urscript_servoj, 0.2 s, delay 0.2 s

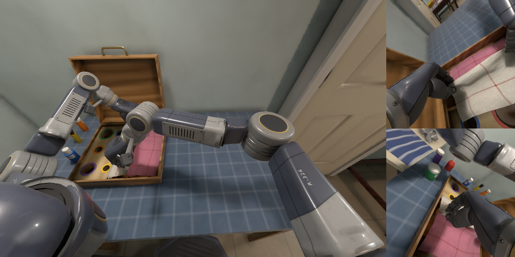R joints -27 90 -87 64 99 -56 -18, 295 315 90, 0 1 -100, -26 97 0, 0, tips 16 43 123, 22 56 125, 4 55 124, -13 51 122, -28 53 109. L joints 69 73 -64 71 100 -95 -66, 479 386 86, 0 0 -100, -38 93 0, 0, tips 15 -37 125, 21 -51 126, 4 -49 127, -13 -47 122, -28 -90 109. Torso joints 468. Base. Head 14 46. Camera 111 23 531, 67 17 -72, 25 -97 0
servoj([-0.4651, 1.5625, -1.5217, 1.1128, 1.7203, -0.9818, -0.3090]) # right
rq_move(255) # right
set_thumb([0.016, 0.043, 0.123]) # right
set_index([0.022, 0.056, 0.125]) # right
set_middle([0.004, 0.055, 0.124]) # right
set_ring([-0.013, 0.051, 0.122]) # right
set_little([-0.028, 0.053, 0.109]) # right
servoj([1.2054, 1.2809, -1.1115, 1.2403, 1.7435, -1.6588, -1.1597]) # left
rq_move(255) # left
set_thumb([0.015, -0.037, 0.125]) # left
set_index([0.021, -0.051, 0.126]) # left
set_middle([0.004, -0.049, 0.127]) # left
set_ring([-0.013, -0.047, 0.122]) # left
set_little([-0.028, -0.090, 0.109]) # left
set_torso([0.468])
set_base([0.000, 0.000, 0.0000])
set_head([0.2483, 0.8004])

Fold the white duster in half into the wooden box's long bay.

servoj([-0.3917, 1.5302, -1.5332, 1.1867, 1.7010, -0.9624, -0.3139]) # right
set_thumb([0.017, 0.051, 0.119]) # right
set_index([0.021, 0.049, 0.122]) # right
set_middle([0.004, 0.053, 0.123]) # right
servoj([1.1850, 1.2580, -1.1414, 1.2691, 1.7291, -1.6096, -1.1315]) # left
set_thumb([0.016, -0.055, 0.119]) # left
set_index([0.020, -0.041, 0.122]) # left
set_middle([0.005, -0.042, 0.123]) # left
set_ring([-0.013, -0.047, 0.121]) # left
set_torso([0.470])
set_base([0.000, 0.000, 0.0001])
